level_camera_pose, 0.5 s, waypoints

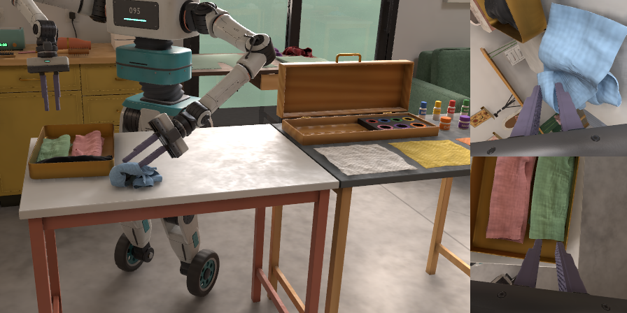R -601 495 1768, 9 96 -26, -98 4 -21, 24. L -276 557 1419, -69 42 -59, 54 84 -3, 24. Base. Camera 618, 1 35 94, 100 -3 0
R350624692509596474402504479024 L431639605431542441554584497024 B500500500

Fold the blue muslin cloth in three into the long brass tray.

R350624692510596474402504479024 L431639605431542441554584497018
